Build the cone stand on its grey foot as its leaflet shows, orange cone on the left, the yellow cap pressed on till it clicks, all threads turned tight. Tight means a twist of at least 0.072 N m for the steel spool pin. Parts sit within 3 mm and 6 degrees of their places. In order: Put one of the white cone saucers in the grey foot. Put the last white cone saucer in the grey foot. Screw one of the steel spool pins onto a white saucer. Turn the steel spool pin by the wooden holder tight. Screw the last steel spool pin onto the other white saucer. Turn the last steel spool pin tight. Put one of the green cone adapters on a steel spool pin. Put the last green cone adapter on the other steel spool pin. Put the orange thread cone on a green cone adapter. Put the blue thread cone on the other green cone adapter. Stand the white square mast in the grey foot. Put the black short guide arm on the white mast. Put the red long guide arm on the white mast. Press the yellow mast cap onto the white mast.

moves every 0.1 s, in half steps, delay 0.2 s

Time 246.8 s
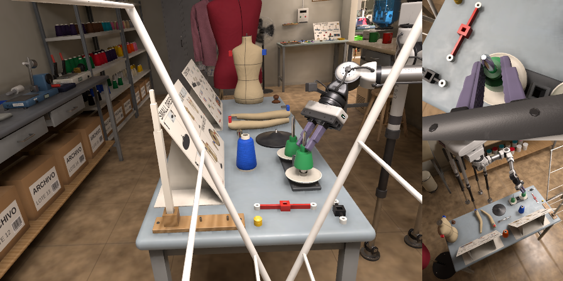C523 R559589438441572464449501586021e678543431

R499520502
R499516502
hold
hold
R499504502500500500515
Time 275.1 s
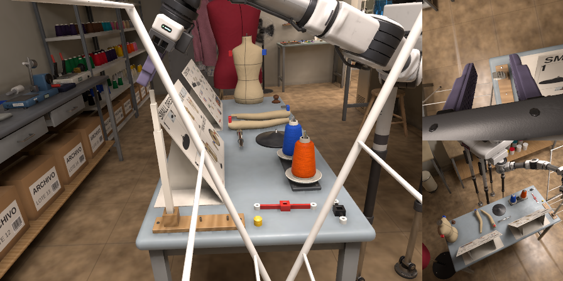C523 R467526398442582500502501600042e580518408

R501542498
R501560498
R500568500
R500560500500500500484
R500546500
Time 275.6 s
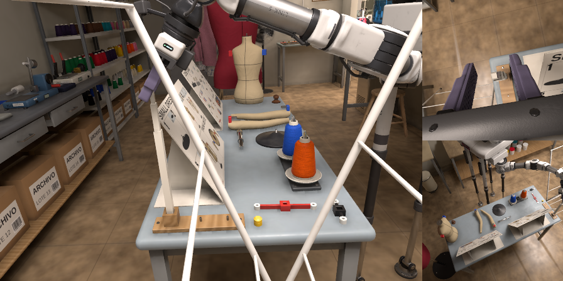C523 R466536398442581500502501600042e583524403

R500534500
R500522500
R500514500
hold
hold
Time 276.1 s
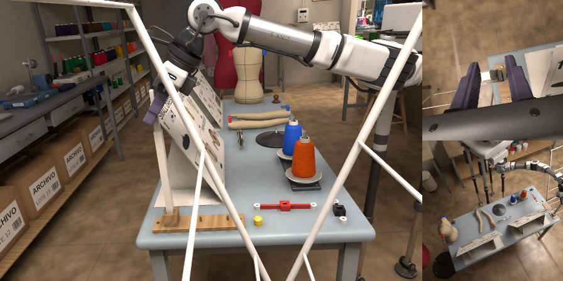C523 R466546398442581500502501600026e585529401

R500500500500500500474
hold
hold
hold
hold
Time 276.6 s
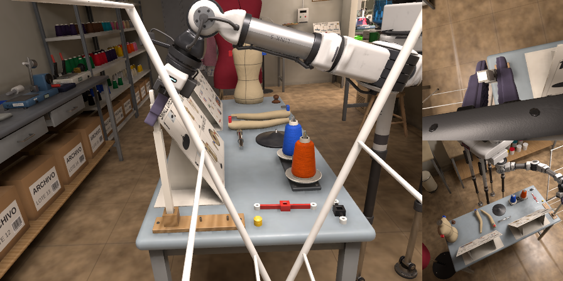C523 R466546398442581501502501600012e585529401

hold
R500490500
R500476500
R499458502
R503446502
R517430503
R532422508
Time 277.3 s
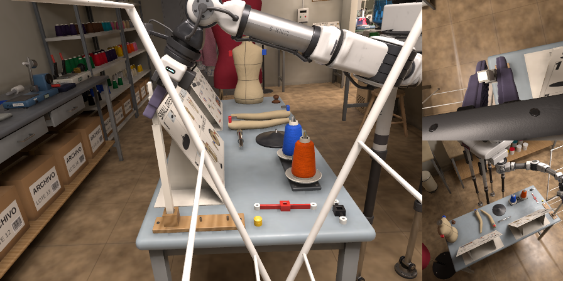C523 R466539398442581501502501600012e583525402

R552422518
R565432531e539474479
R572442543501502498500
R571448553
R565452566
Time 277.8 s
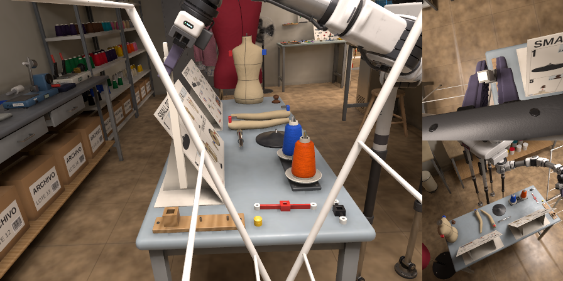C523 R480522404442582501502501600012e592517399

R558456574
R550460583
R542466585500498500500
R532470581
R524478571
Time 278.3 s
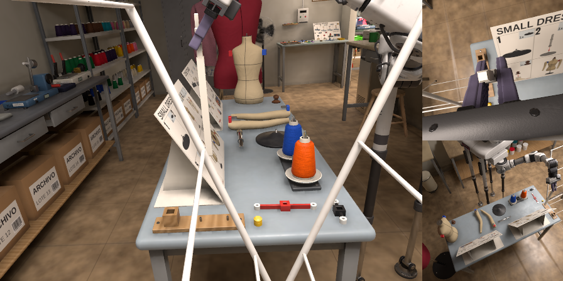C523 R493511423442582501502501600012e599510398

R516484554e486498508
R508490536e478516505
R503496518502500501500e483516501
hold
hold
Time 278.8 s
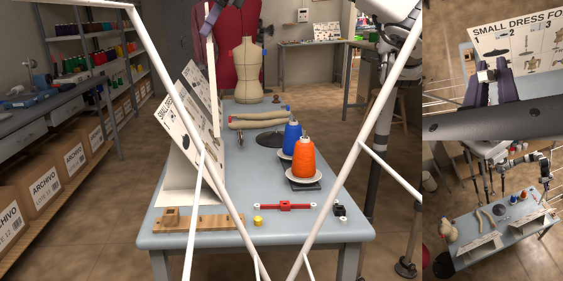C523 R497508436442582501502500600012e596510400

hold
hold
B497503500
B492510500
B486517500
B481524500
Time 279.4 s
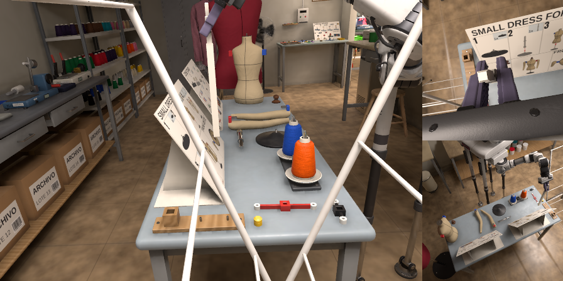C523 R498508435442582501502501600012e598510399

B477530500
B473535500
B469539500
B467542500
B466543500
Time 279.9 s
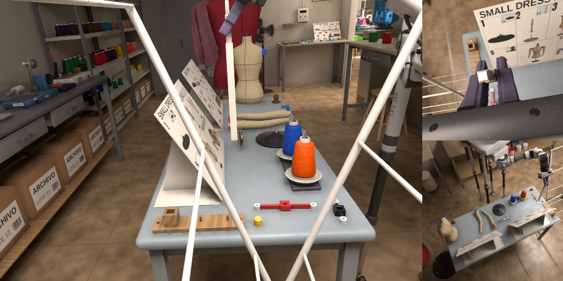C523 R514508423442582501502500600012e614510387

B466543500
B467541501
B469539500
B472535500
B476530500
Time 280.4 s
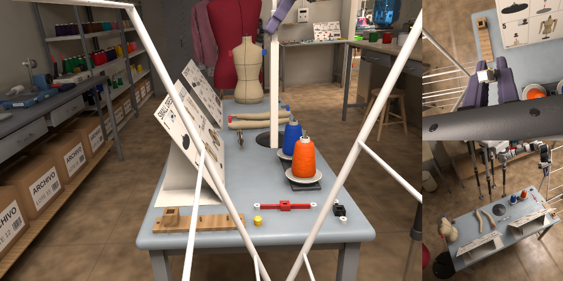C523 R537508407442581501502500600012e636510371

B481524500
B486518500
B492511500
hold
hold
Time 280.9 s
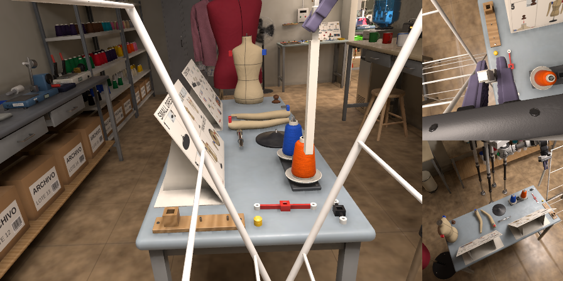C523 R548508399442581501502500600012e648510362

hold
hold
hold
hold
hold
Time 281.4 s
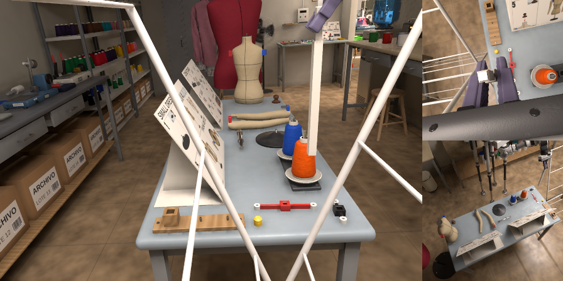C523 R548508398442581501502500600012e648510362

R496500518
R493504538
R487506563
R483510577
R479512591e453490537
R478514597e437512541
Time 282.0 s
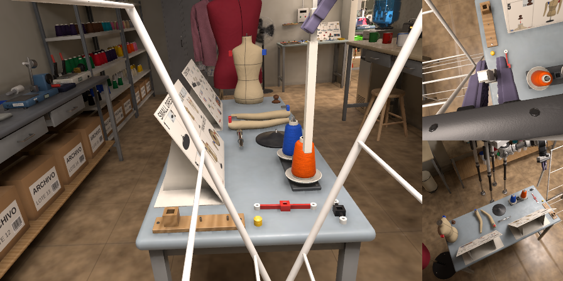C523 R546509409442582501502500600012e643508366

R478516599e437512545
R481518599e447502547
R487520598
R494522600
R506530596
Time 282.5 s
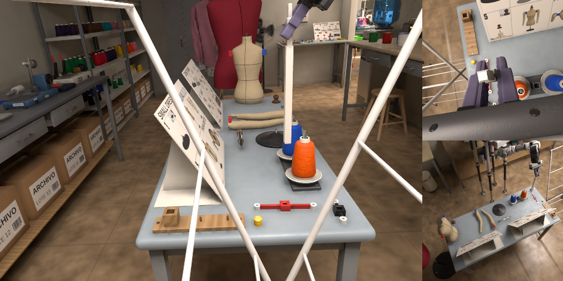C523 R540514434442581501502500600012e629508377

R522536589
R545544572
R561550554501502498500
R563552532
R553548517
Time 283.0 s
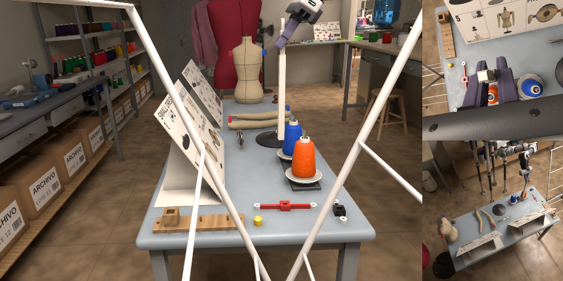C523 R547524455442581501502500600012e625508383

R534542507
R516532501
R504518500e495514497
hold
R502500501
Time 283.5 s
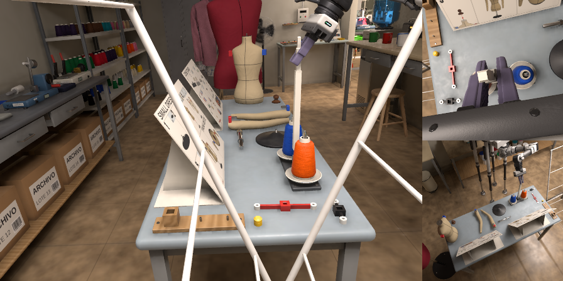C523 R555533457442582502502500600012e626511379

hold
hold
R504504498
R507508493497500501500
R507512493
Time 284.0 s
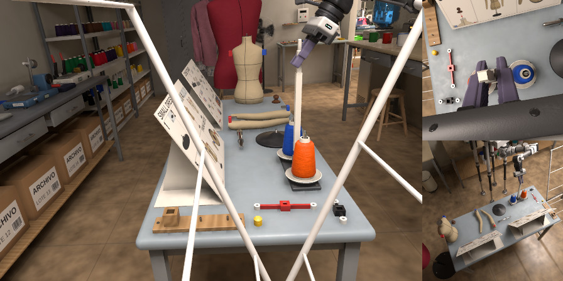C523 R555534457442582502502500600012e626512379

R506512494499500502500
R504510498
R501508498
R500506500
R500508500
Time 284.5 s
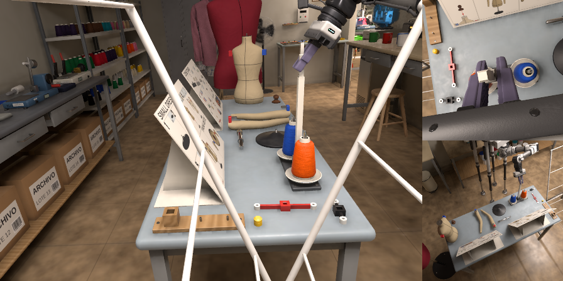C523 R556537456442581501502501600012e627513377

R502514501
R500520500
R500528500
R500532500
R502528501
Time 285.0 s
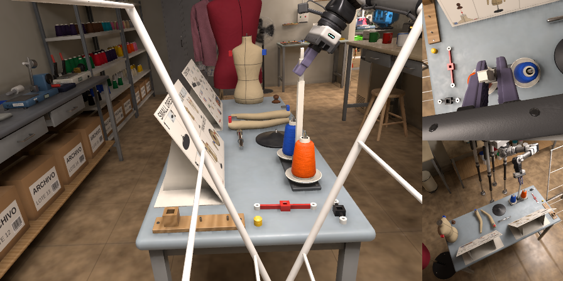C523 R556540456442581501502501600012e626515376

R500518500
R500514500
R500516500
R500512500
hold
